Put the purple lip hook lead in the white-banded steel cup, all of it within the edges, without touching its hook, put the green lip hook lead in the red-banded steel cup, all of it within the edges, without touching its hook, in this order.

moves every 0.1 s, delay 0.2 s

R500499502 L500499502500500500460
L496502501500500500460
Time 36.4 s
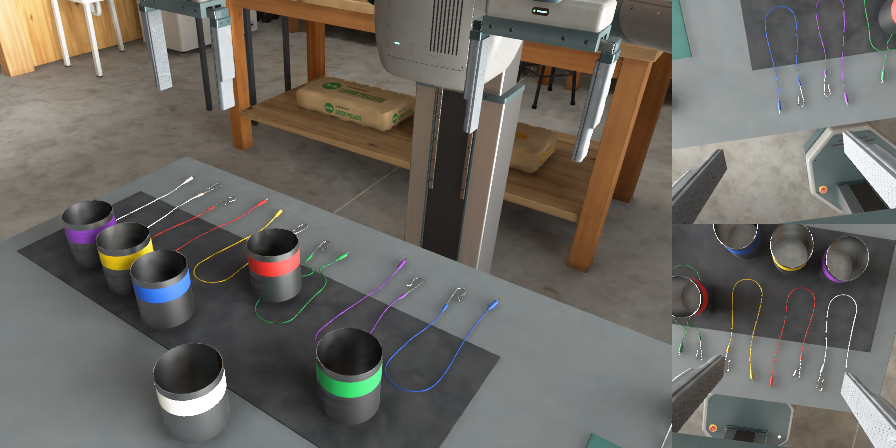C533 R446579462500600500420500560128e418542536 L558576414500600500420500560128e635545419

L491507500500500500460e495494499
L482515499500500500481e491491498
L472523497e486487497
L463532496500501500500e478488495
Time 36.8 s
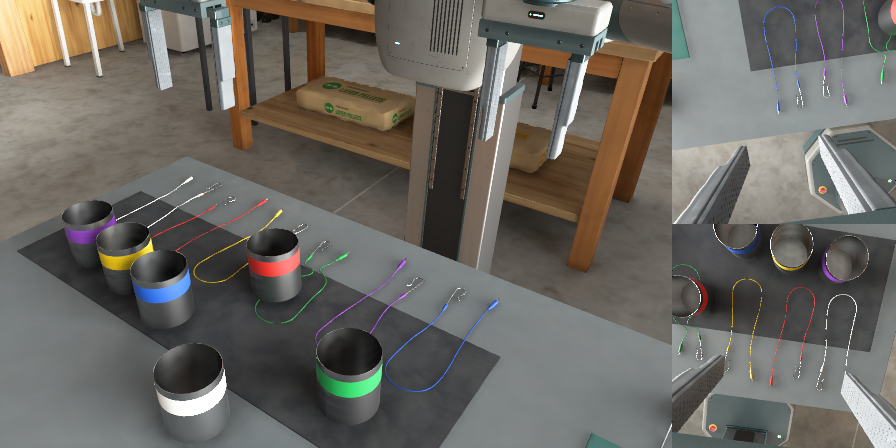C533 R446579462500600500420500560128e418542536 L557578414500600500420500560069e634545419

L455538494
L451542493
L449545493499501501500
L448546493
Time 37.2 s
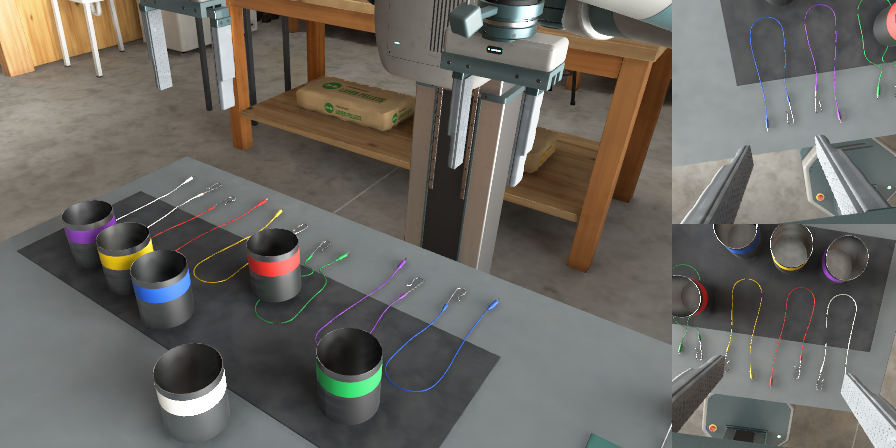C533 R446579462500600500420500560128e418542536 L548586412501600501420500560069e629542418

L448546493499501501500
L449547493499501501500
L450548494e453522496
L454548495499501501500
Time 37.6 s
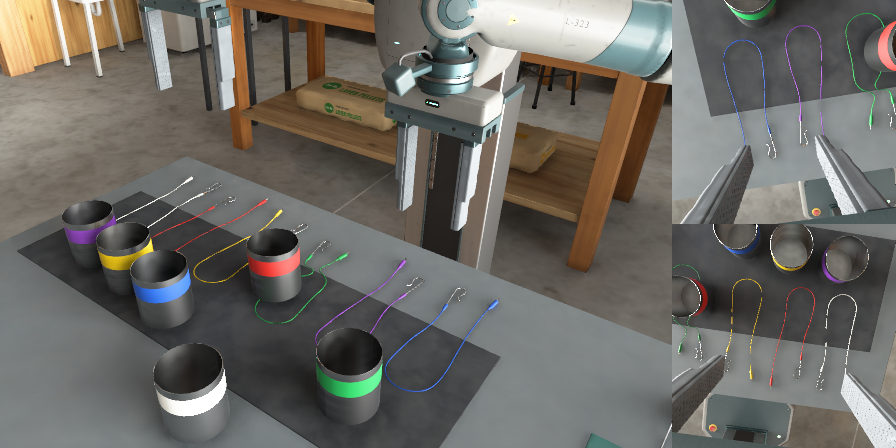C533 R446579462500600500420500560128e418542536 L531600410501600501421500561069e615547415

L461545495499501501500
L471539497
L482531498
L491521500
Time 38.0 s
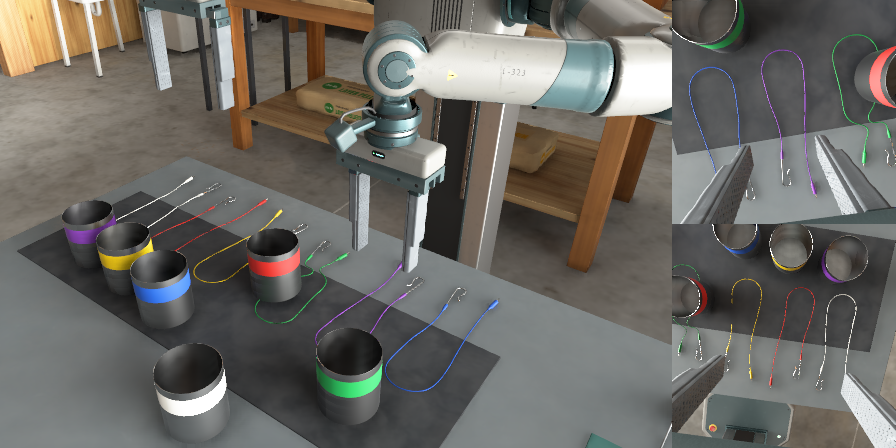C533 R446579462500600500420500560128e418542536 L515617407501600500421500562069e601553414

hold
hold
hold
hold
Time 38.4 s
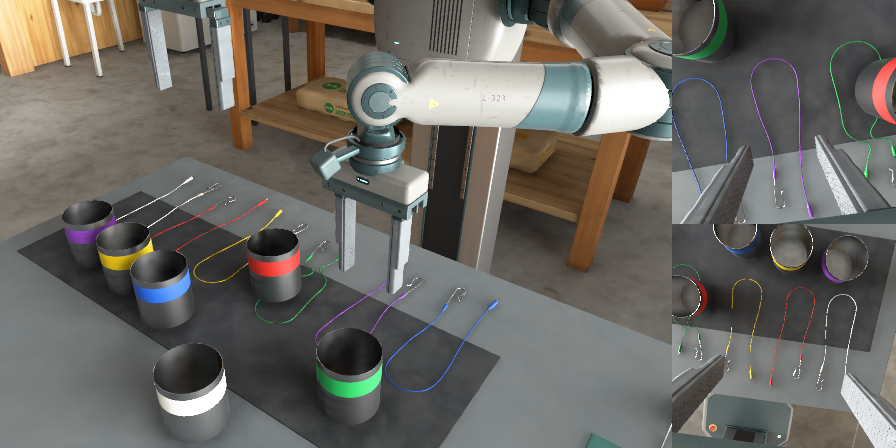C533 R446579462500600500420500560128e418542536 L512624407500600500422500562069e597558415

hold
hold
L500498501
L500497502
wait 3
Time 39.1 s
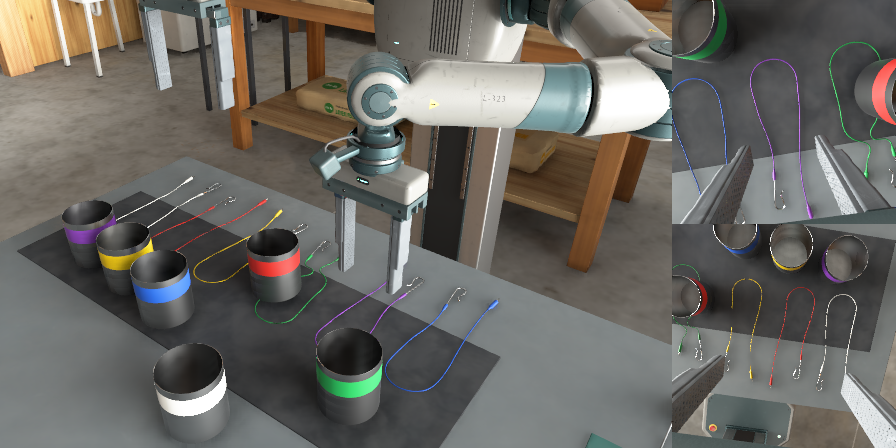C533 R446579462500600500420500560128e418542536 L512624407500600500422500562069e597558415

L501500501
L501506501
L501513501
L500523500
L500529500
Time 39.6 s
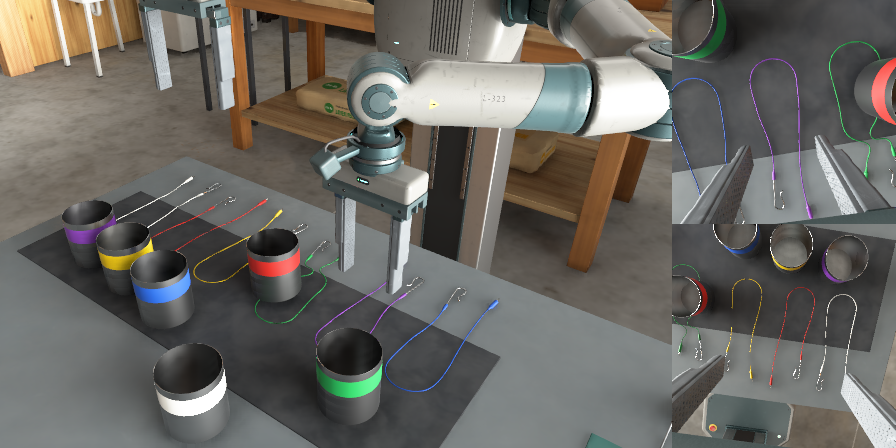C533 R446579462500600500420500560128e418542536 L512624407500600500422500562069e597558415

L500530500
L500527500
L501523501e496509501
L501519501e497508501
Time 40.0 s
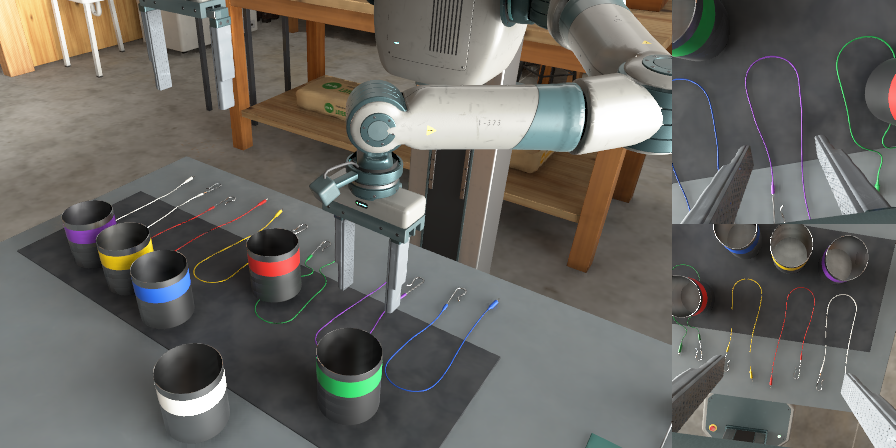C533 R446579462500600500420500560128e418542536 L512632407500600500422500562069e597563415

L501512501
hold
L500503501
hold
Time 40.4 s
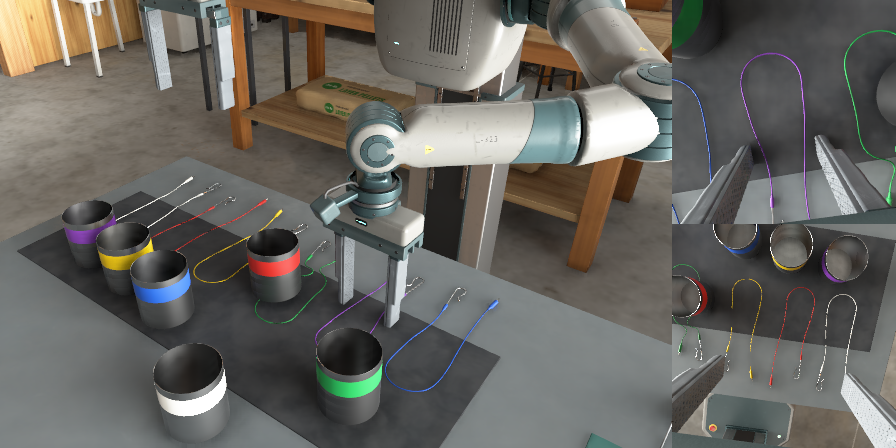C533 R446579462500600500420500560128e418542536 L512639407500600500422500562069e597565415

hold
L500502501500501500460
L500501501500500500460
L500501501500500500460
L501501502500500500490
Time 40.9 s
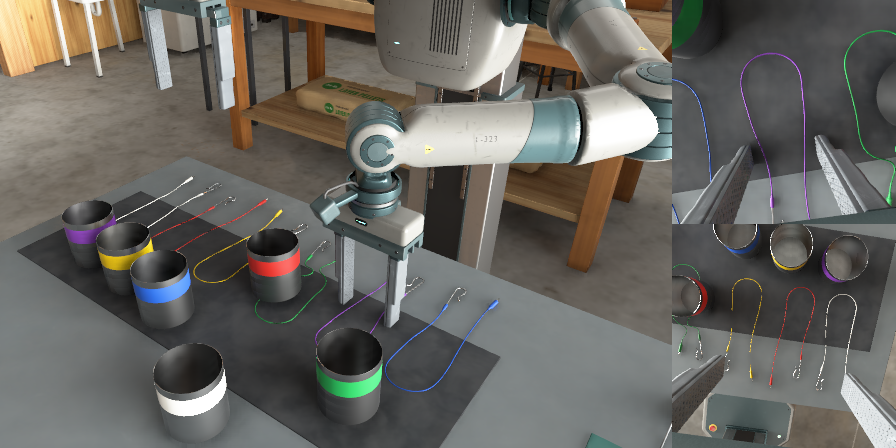C533 R446579462500600500420500560128e418542536 L512639407500600500422500562069e597565415

L501501501500500501490
L501501501500500500490
L501501501500500500482
L501500501
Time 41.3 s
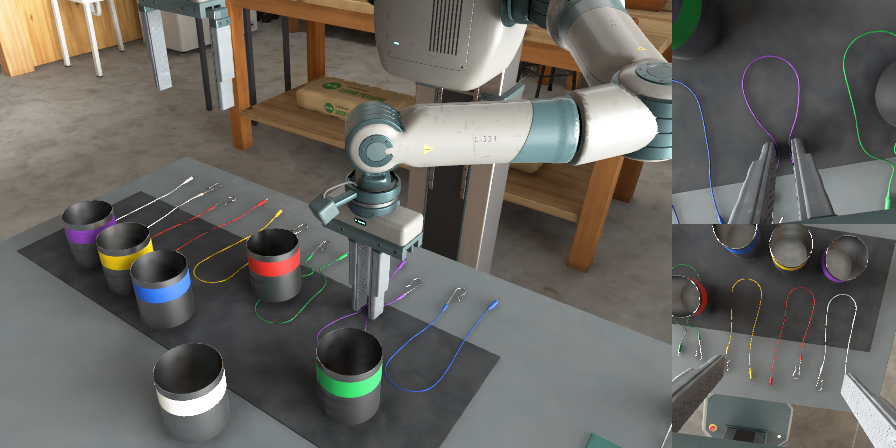C533 R446579462500600500420500560128e418543536 L512639407500600500422500562018e597565415

L501494502
L500485502
L500472501498500501500
L500459500497500503500
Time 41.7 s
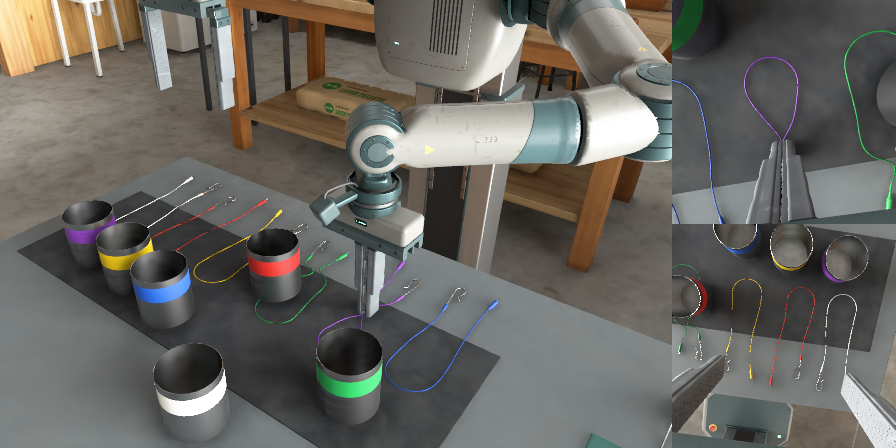C533 R446579462500600500420500560128e418542536 L512639407500600500422500562000e597565415

L499447499494500505500
L499438499492500506500e512471498
L498430499491500507500e511467498
L498426498490500508500e511464500
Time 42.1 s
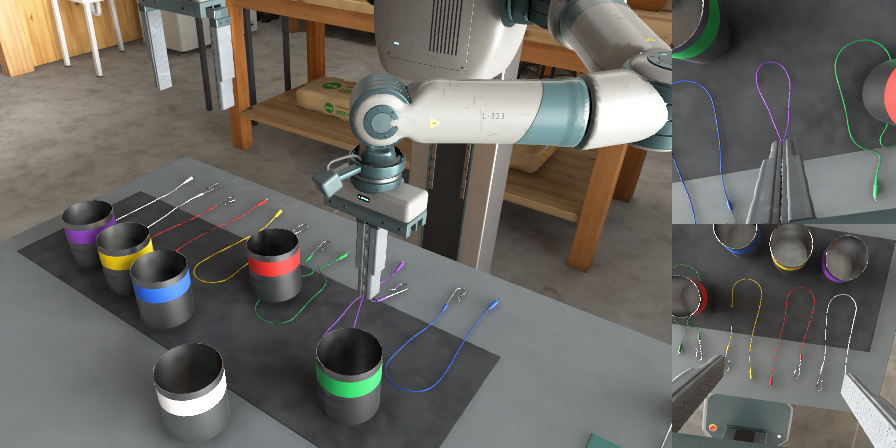C533 R446579462500600500420500560128e418542536 L512628407498600497422500562000e599561415

Re501501498 L497424497490500508500e510463501
L495424496489500508500
L488425490489500508500
L479431482489500508500
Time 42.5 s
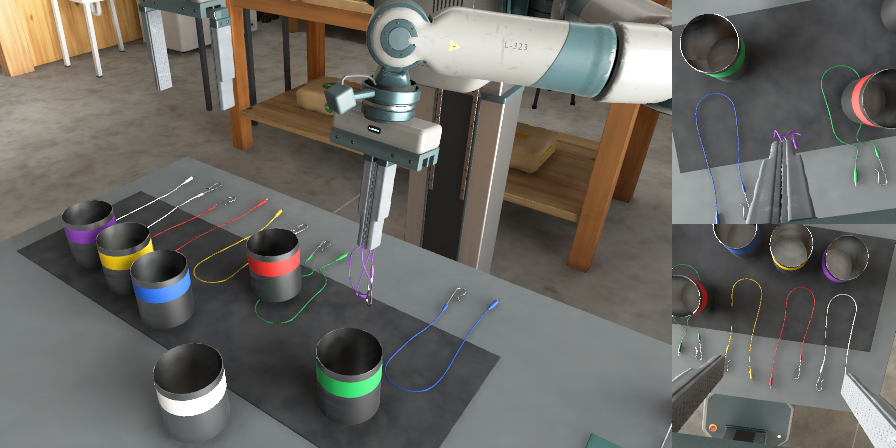C533 R446579462500600500420500560128e418543536 L511607406489599487422500562000e603550414

L467443471489500508500
L456456462489500509500
L448473455489500509500e464492503
L444485451489500509500e459499503
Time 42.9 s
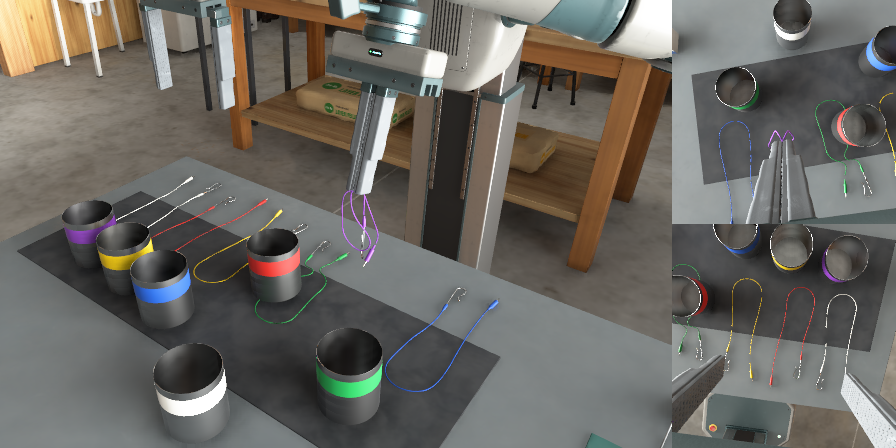C533 R446579462500600500420500560128e418542536 L506585400481595475422500562000e602540415

L443493449488500509500e458502504
L442497448488500509500e455507505
L442499448488500509500e454509507
L443500450488500509500e454509509
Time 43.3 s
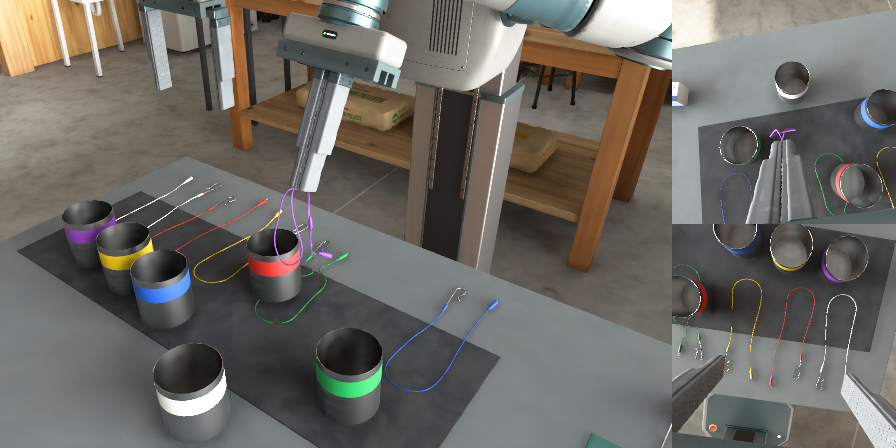C533 R446579462500600500420500560128e418542536 L489578386472590466422500562000e590538416

L449500454489500508500
L456500461490500507500
L466499470492500506500
L476499479493500505500
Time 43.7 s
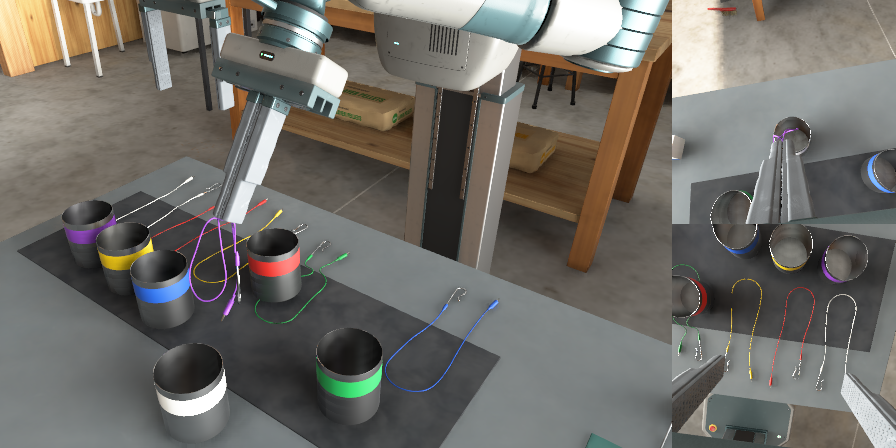C533 R446579462500600500420500560128e418542536 L471578370465583456422500562000e576539419

L486499488
hold
hold
hold
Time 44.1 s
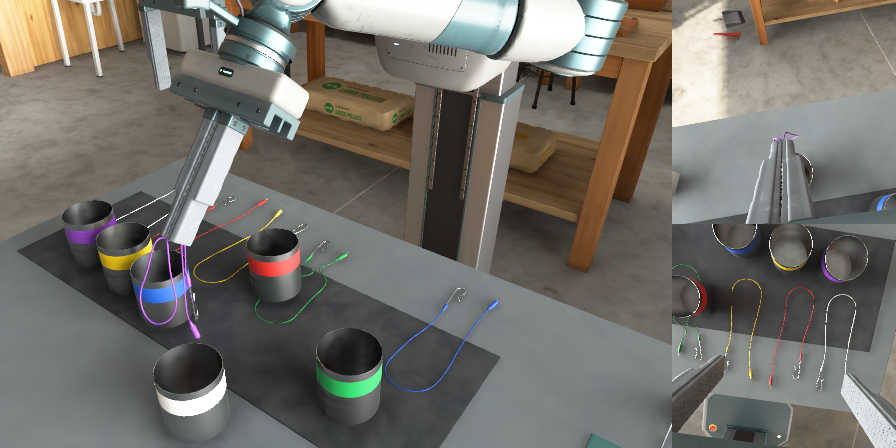C533 R446579462500600500420500560128e418542536 L462578362461578451422500562000e568541421

hold
hold
hold
hold
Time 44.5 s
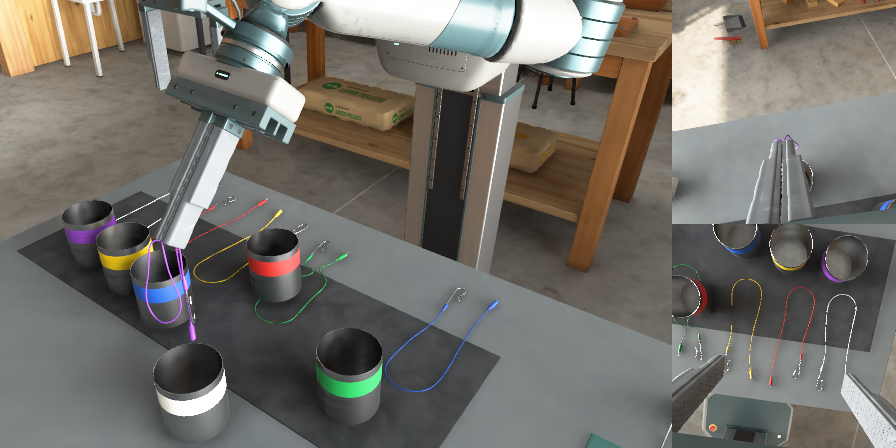C533 R446579462500600500420500560128e418542536 L460578361460577450422500562000e568541421

hold
hold
hold
hold
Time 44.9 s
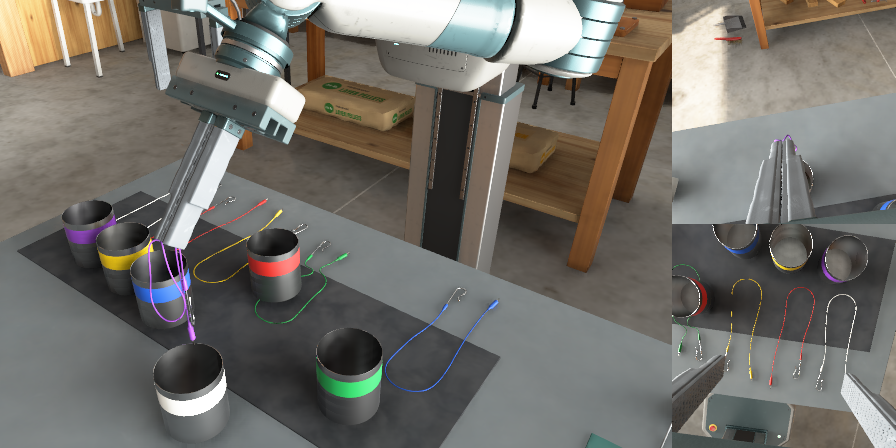C533 R446579462500600500420500560128e418542536 L460578361460576450422500562000e568541421

hold
hold
hold
hold
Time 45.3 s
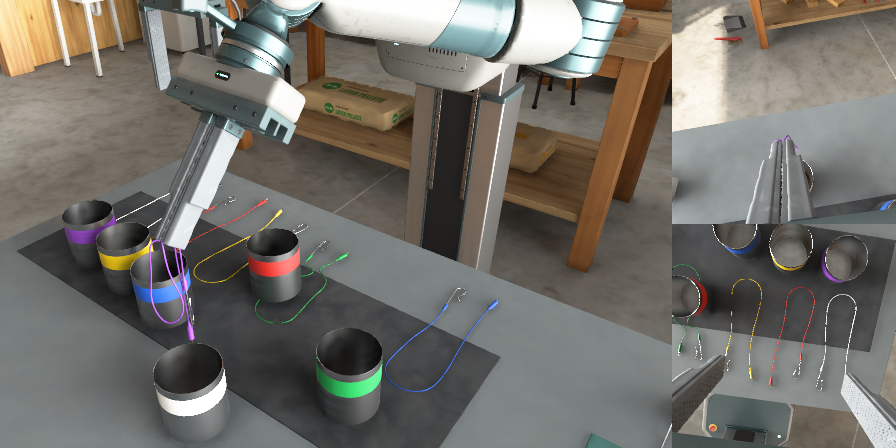C533 R446579462500600500420500560128e418542536 L460578361460576450422500562000e568541421

hold
hold
hold
hold
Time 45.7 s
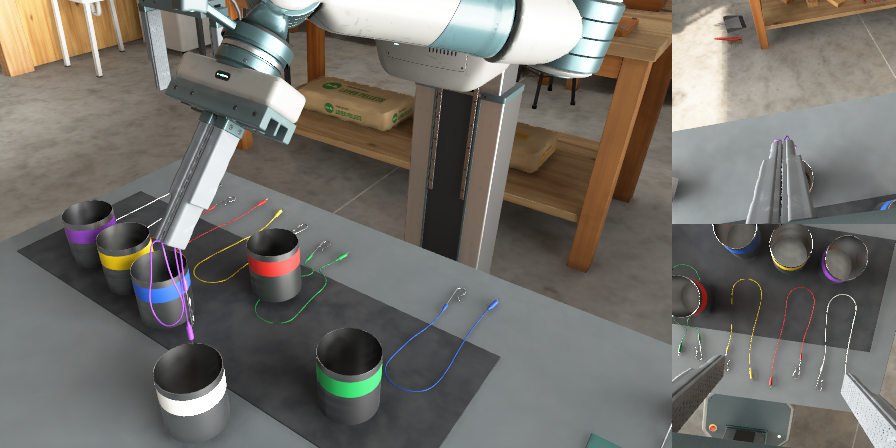C533 R446579462500600500420500560128e418542536 L460578361460576450422500562000e568541421

hold
hold
hold
hold
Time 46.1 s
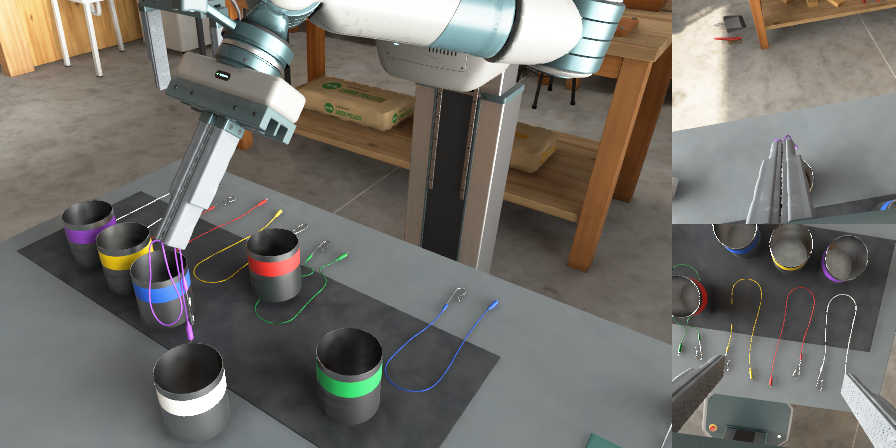C533 R446579462500600500420500560128e418542536 L460578361460576450422500562000e568541421

hold
hold
hold
hold
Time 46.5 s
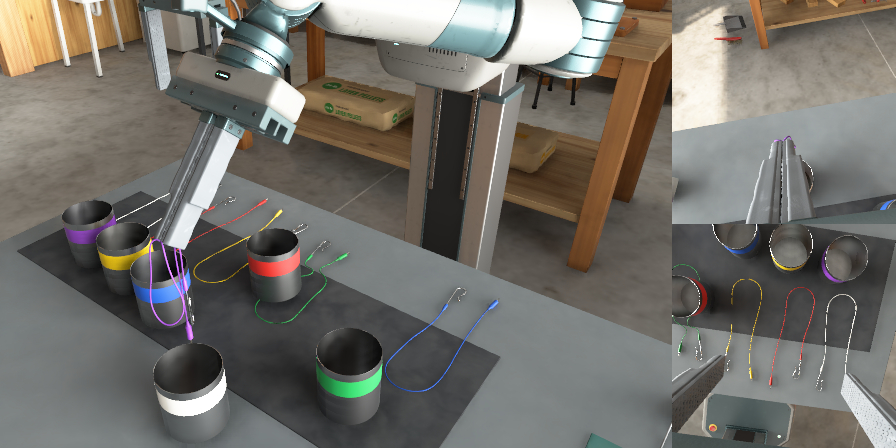C533 R446579462500600500420500560128e418542536 L460578361460576450422500562000e568541421

hold
hold
hold
hold
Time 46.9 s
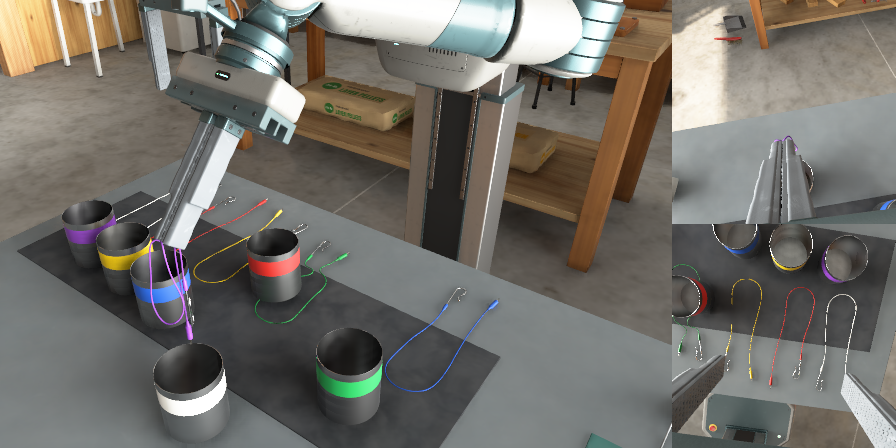C533 R446579462500600500420500560128e418542536 L460578361460576450422500562000e568541421

hold
hold
hold
hold
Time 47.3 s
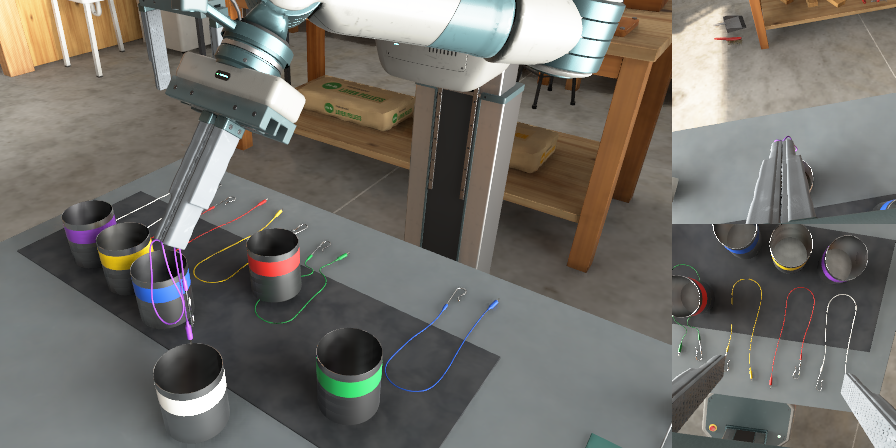C533 R446579462500600500420500560128e418542536 L460578361460576450422500562000e568541421

hold
hold
hold
hold
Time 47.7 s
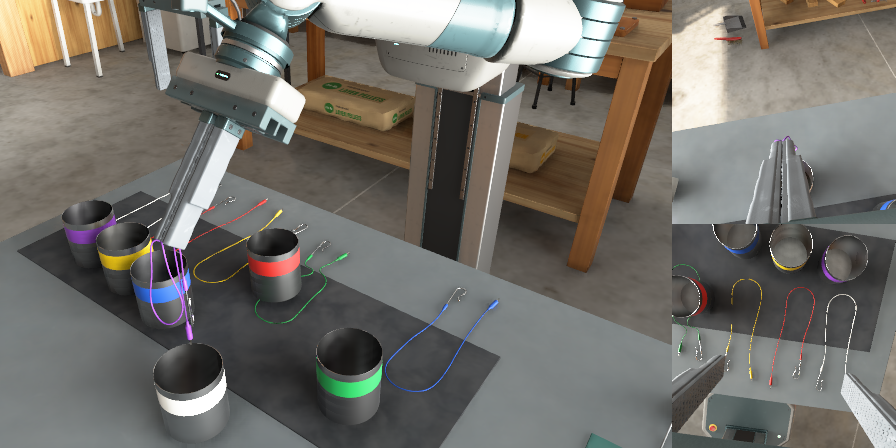C533 R446579462500600500420500560128e418542536 L460578361460576450422500562000e568541421

hold
hold
hold
hold
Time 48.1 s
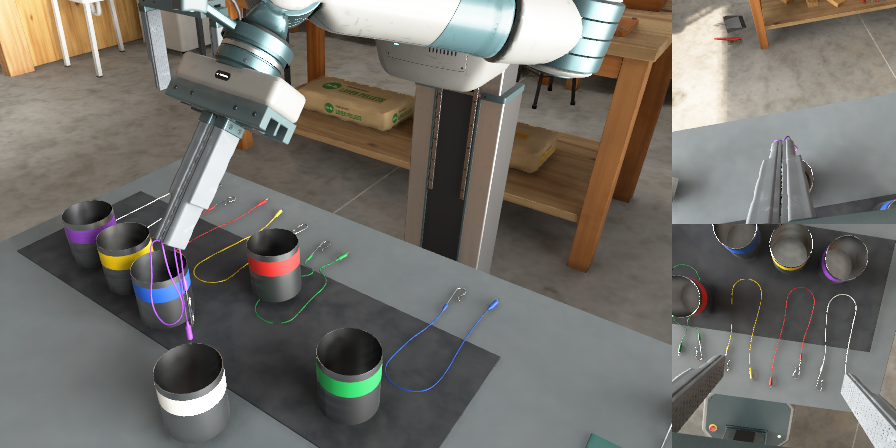C533 R446579462500600500420500560128e418542536 L460578361460576450422500562000e568541421

hold
hold
hold
hold
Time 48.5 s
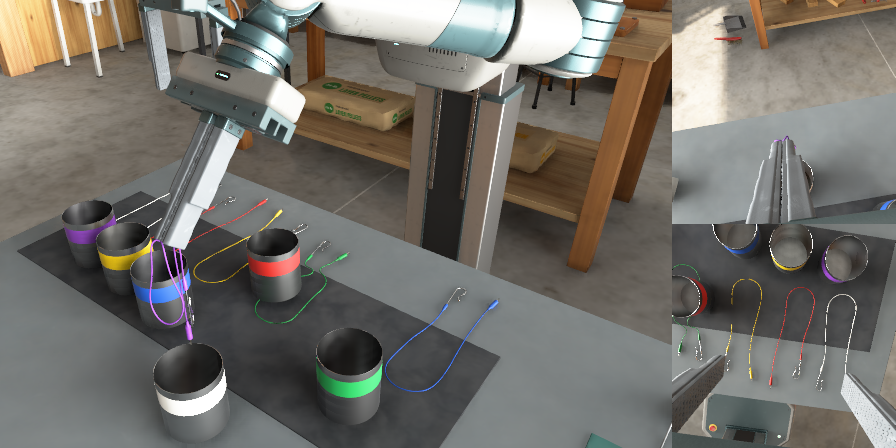C533 R446579462500600500420500560128e418542536 L460578361460576450422500562000e568541421

L501505501
L501513501
L501525500
L501535500
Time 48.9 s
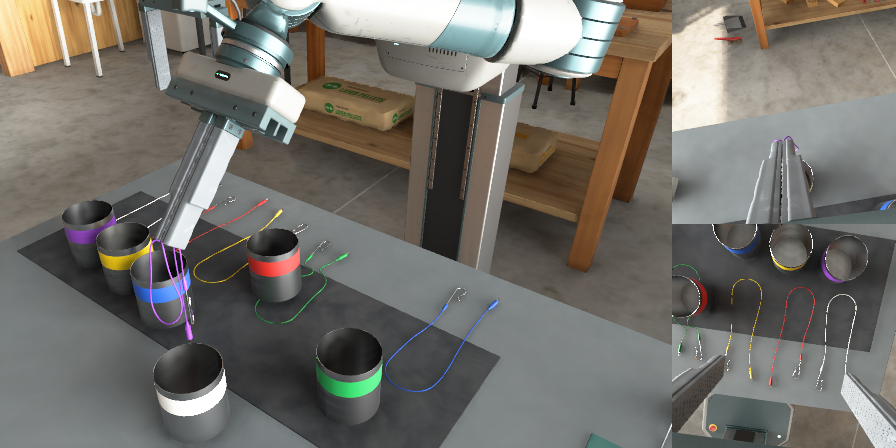C533 R446579462500600500420500560128e418542536 L460578361460576450422500562000e568542421

L501542501
L502547503e500525498
L503547504
L504547505
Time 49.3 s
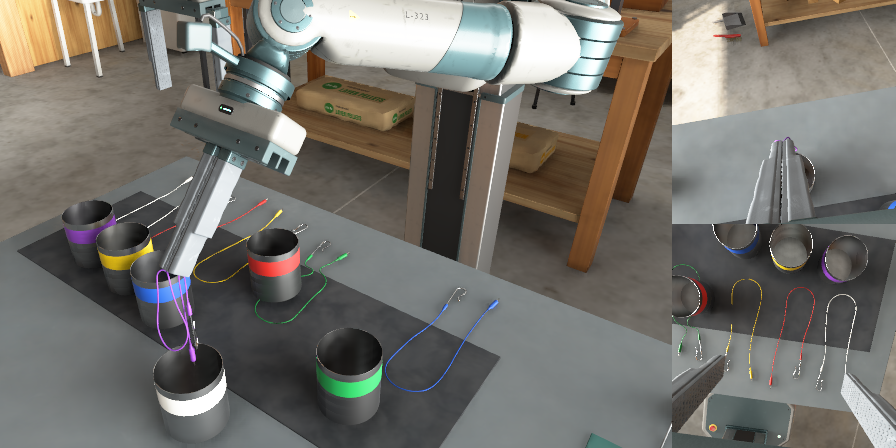C533 R446579462500600500420500560128e418542536 L460586361460577450422500562000e569547420

L504543505
L503539504
L500533500
L496527496
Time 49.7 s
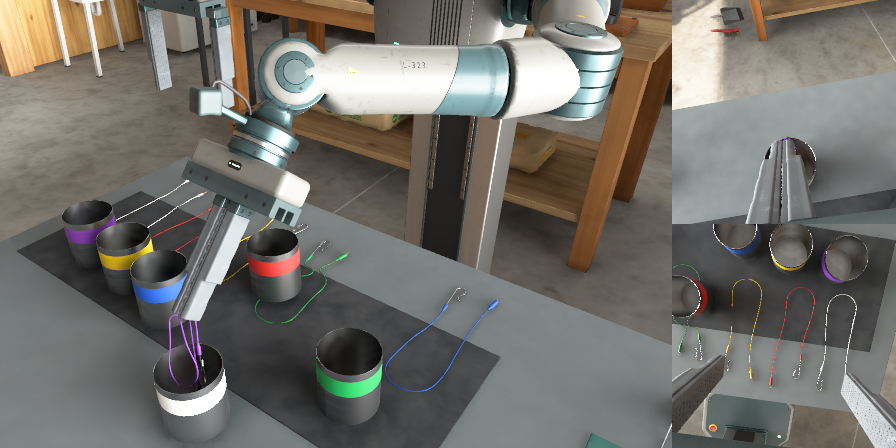C533 R446579462500600500420500560128e418542536 L461601362460576450422500562000e571555420

L493522492
L492518489
L492516490
L494514493
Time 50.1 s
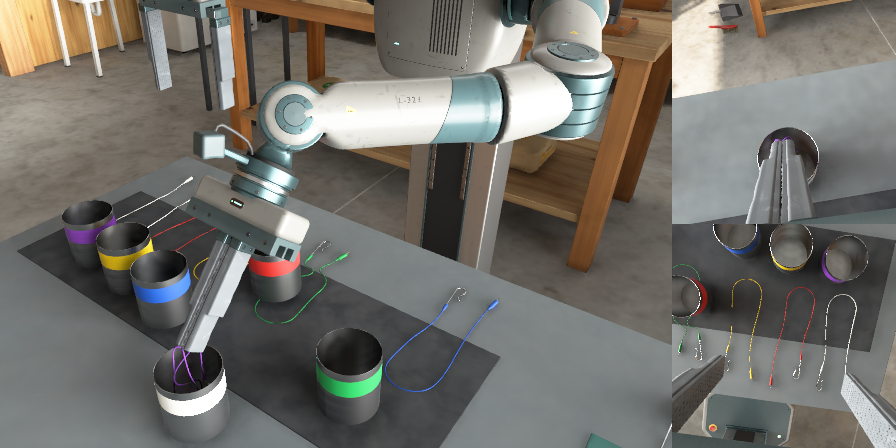C533 R446579462500600500420500560128e418542536 L460612361460576450422500562000e569561420

L497508495
L499504498
R501499501
hold
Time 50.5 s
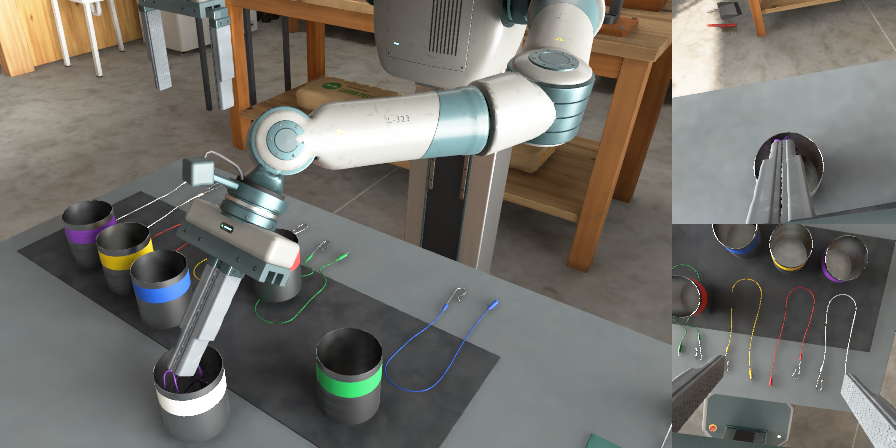C533 R446579462500600500420500560128e418542536 L458617358460577450422500563000e565563422

hold
hold
hold
hold
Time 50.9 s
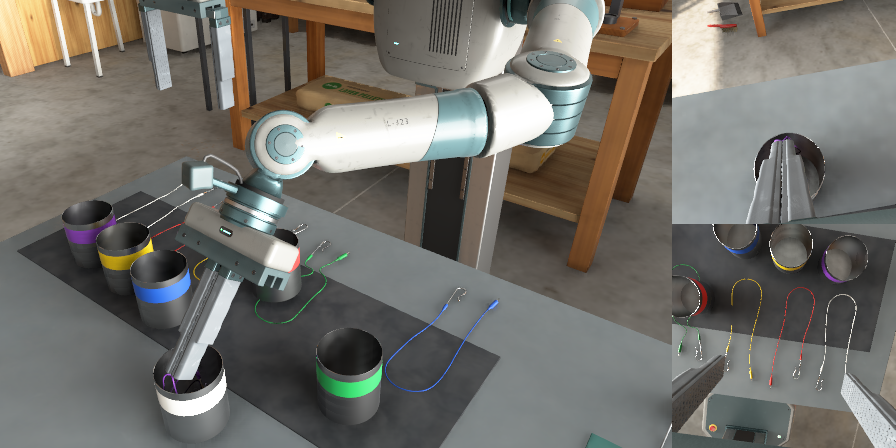C533 R446579462500600500420500560128e418542536 L458618357460576450422500563000e565564422

hold
hold
hold
L501498502500500500514
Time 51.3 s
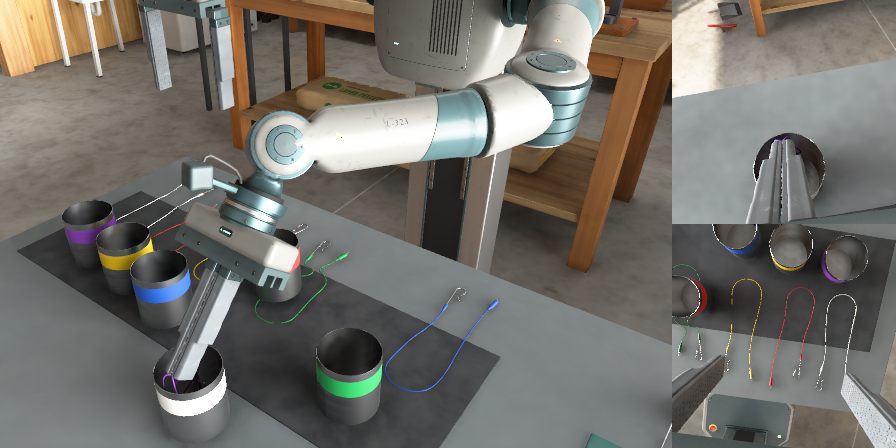C533 R446579462500600500420500560128e418542536 L458618357460576450422500563000e565564422

hold
hold
hold
L501496501
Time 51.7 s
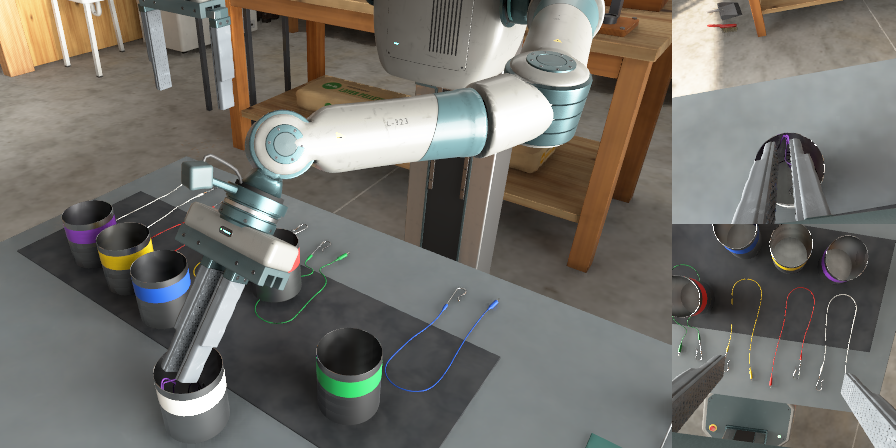C533 R446579462500600500420500560128e418542536 L458618358460576450422500563014e565564422

L501490501e495494501
L501481502e496487500
L503471505e501485499
L506467507e503483497
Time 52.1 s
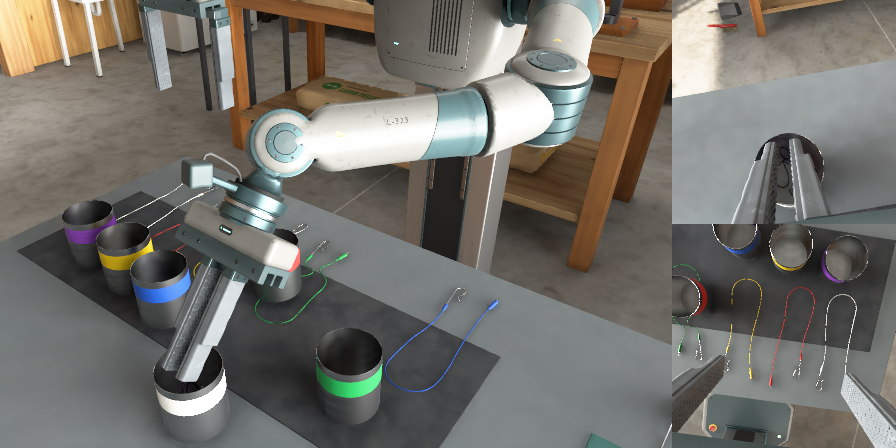C533 R446579462500600500420500560128e418542536 L458617358460577450422500563014e565563422

L507470509
L506477508
L505486505
hold
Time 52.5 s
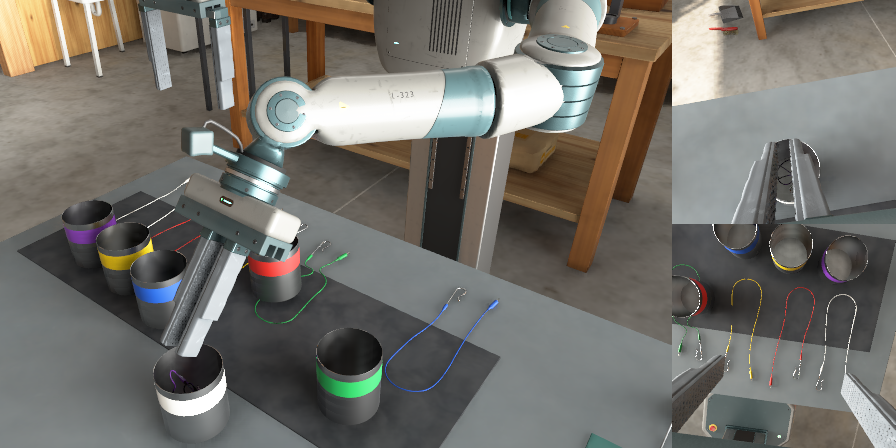C533 R446579462500600500420500560128e418542536 L458610359460576450422500563014e567558421

hold
hold
hold
hold
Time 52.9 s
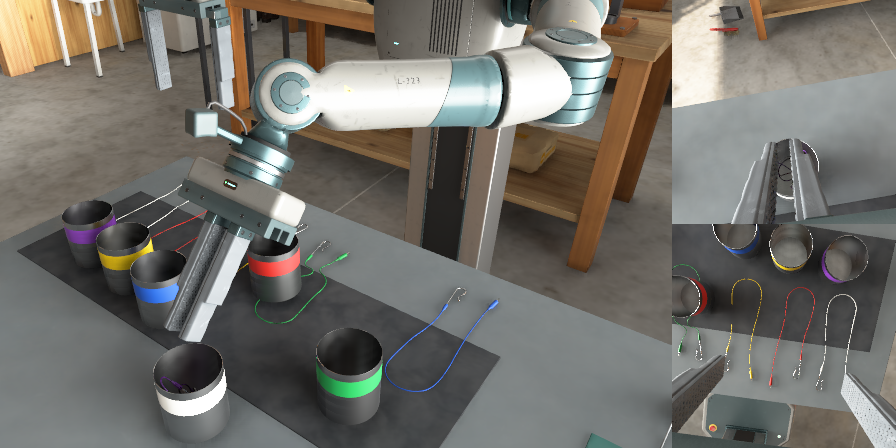C533 R446579462500600500420500560128e418542536 L460605360460576450422500562014e569556420

hold
hold
hold
hold
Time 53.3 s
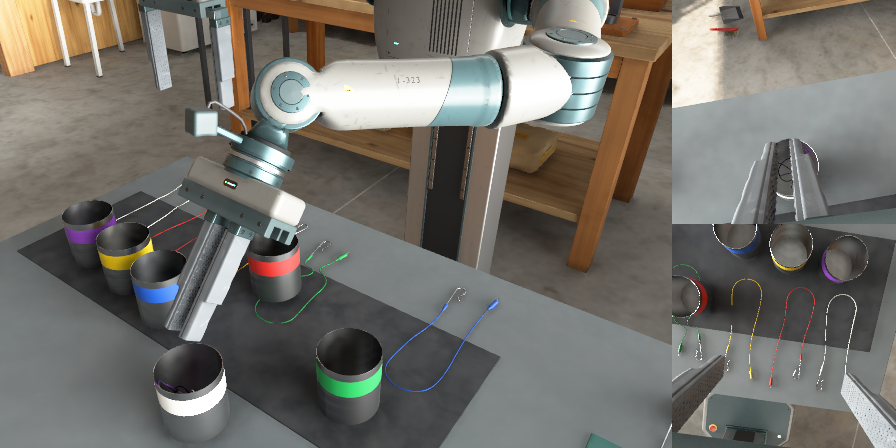C533 R446579462500600500420500560128e418542536 L460605360460577450422500563014e569556420

hold
hold
hold
hold
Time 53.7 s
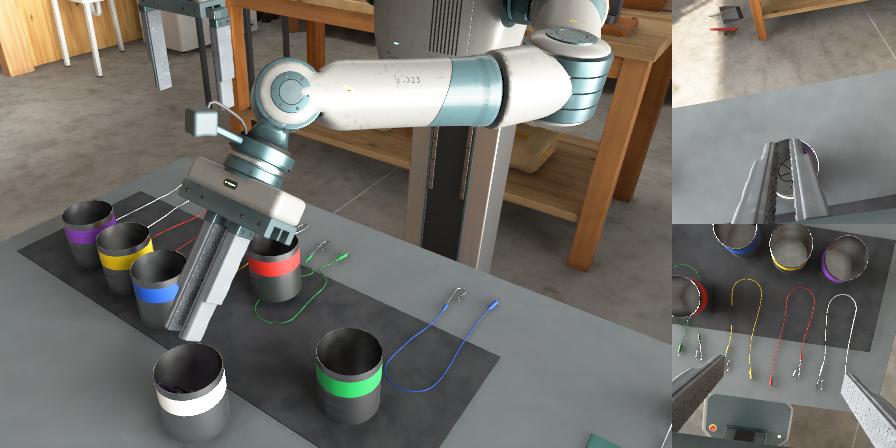C533 R446579462500600500420500560128e418542536 L460605360460577450422500563014e569556420

hold
hold
hold
hold
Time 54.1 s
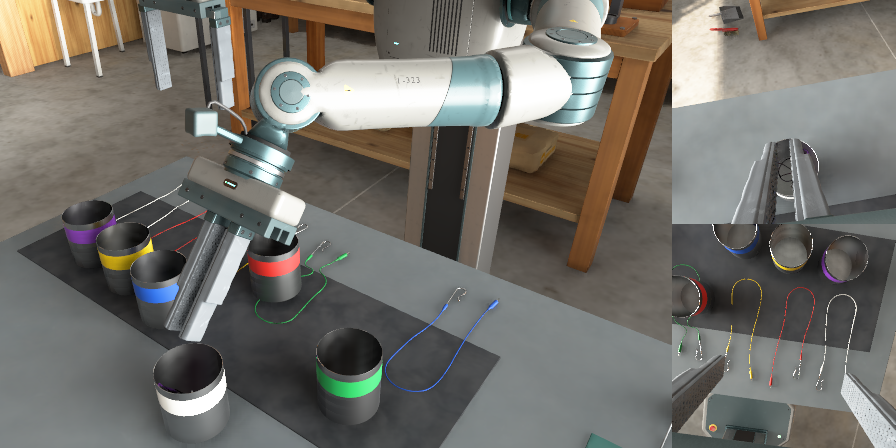C533 R446579462500600500420500560128e418542536 L460605360460577450422500563014e569556420

hold
hold
hold
hold
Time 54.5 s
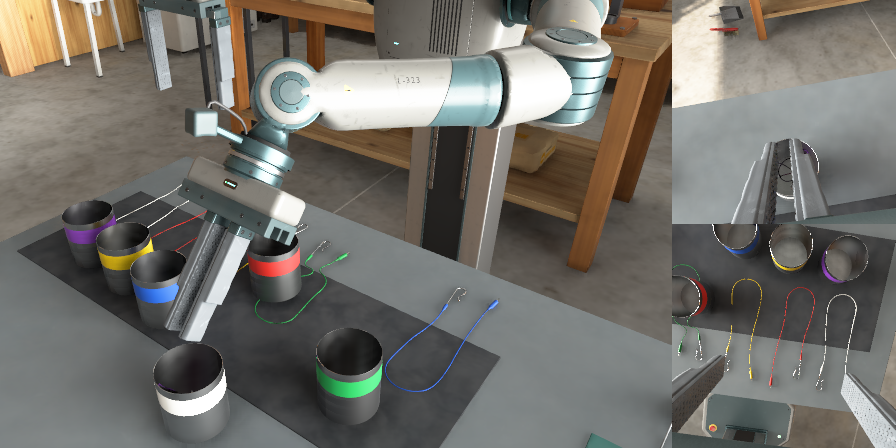C533 R446579462500600500420500560128e418542536 L460605360460577450422500563014e569556420

hold
hold
R497499505 L503499510502500498540
R492499510e494496510 L505500520505500496540
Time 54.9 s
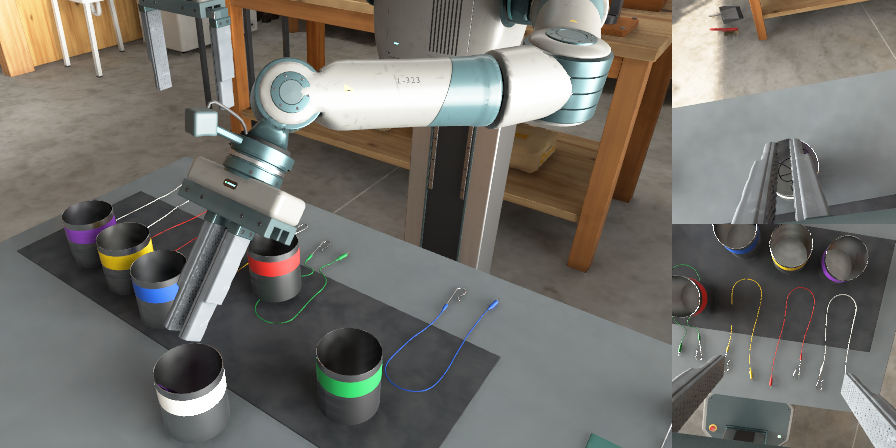C533 R446579462500600500420500560128e418542536 L460605360460577450422500563014e569556420

R485499518e488486523 L509500536509499494540
R479499525e484479533 L513501550512499491540
R473498532e482474541 L517501563515499488529
R470498535e482474546 L520501572518499486500
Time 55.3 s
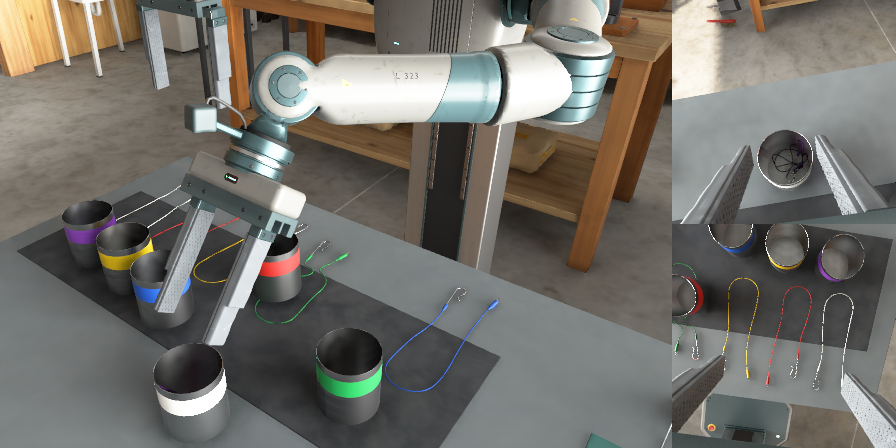C533 R444579464500600500420500560128e416541539 L461606364462580453422500562075e569555420

R470499535e485477542 L522501577520499485500
R473499531e487486538 L522501579520499485500
R479499525 L523502579520499485500
R486499518 L523503578520499485500
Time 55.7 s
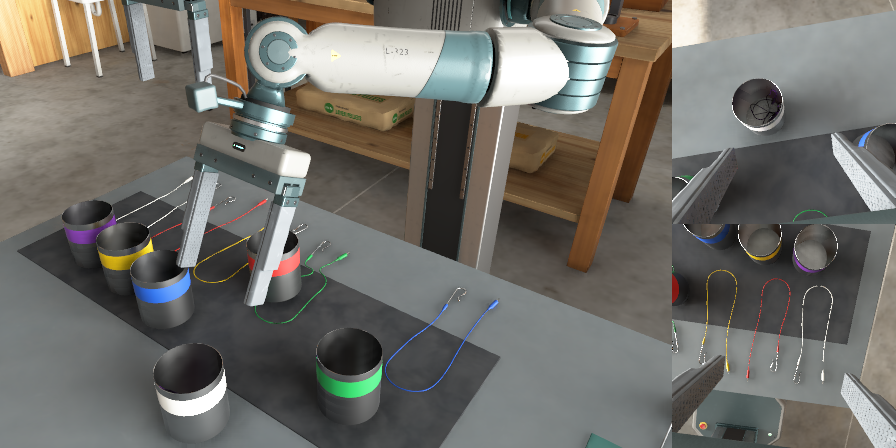C533 R437579473500600500420500560128e411533553 L466606382472589464421500561104e569552420

R492499511 L522508572520499485500
L519514563518500486500
L514518546514500489500e485509505
L509519529511500492500
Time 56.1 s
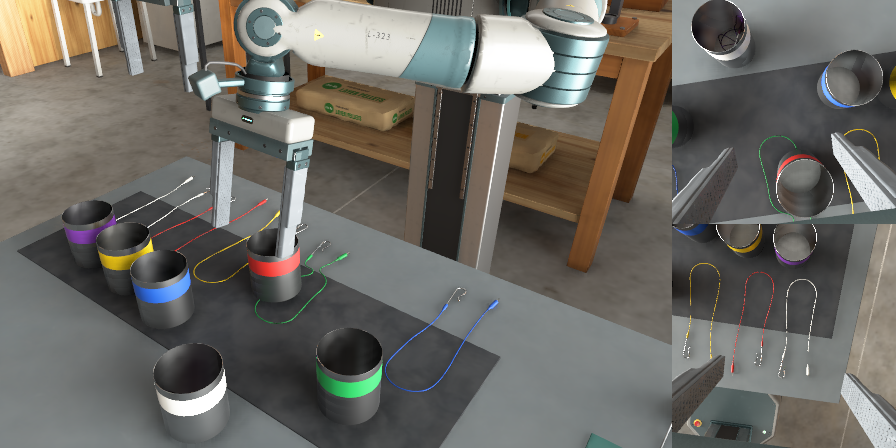C533 R430579480500600500420500560128e408531561 L472607406487598483420500560104e566551421

L506513515
hold
hold
hold
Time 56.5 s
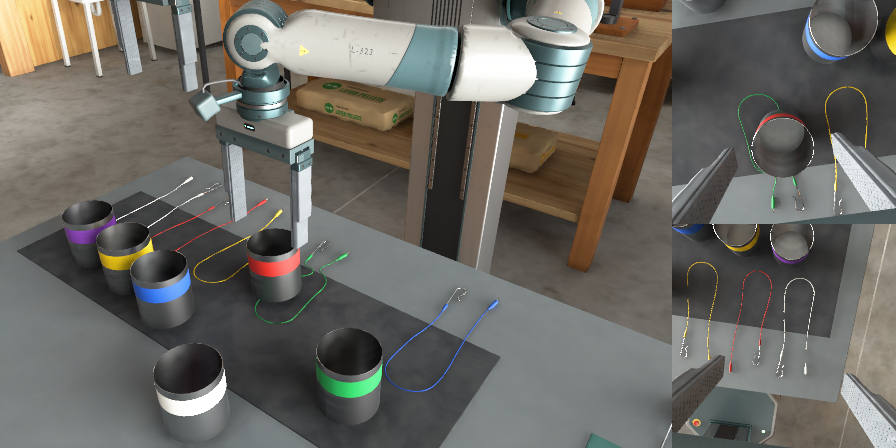C533 R429579481500600500420500560128e408531561 L477613420499600499420500560104e563554423

hold
hold
hold
hold
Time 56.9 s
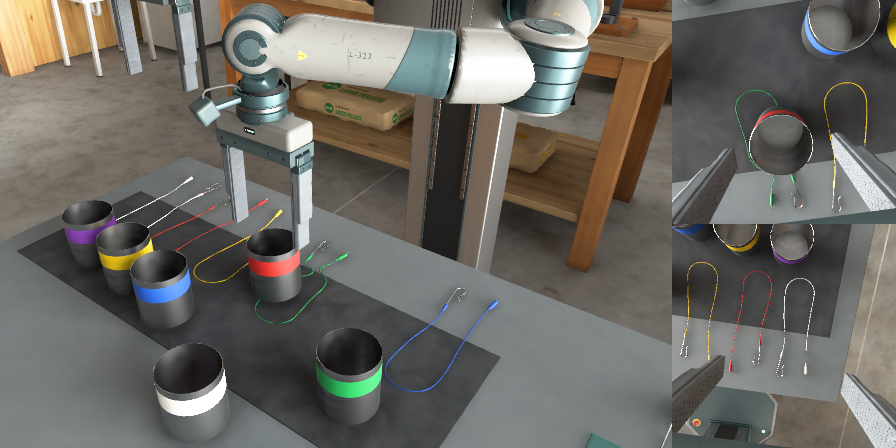C533 R429579481500600500420500560128e408531561 L477614421500600500420500560104e562554423

R502498501 L502500500
hold
hold
hold
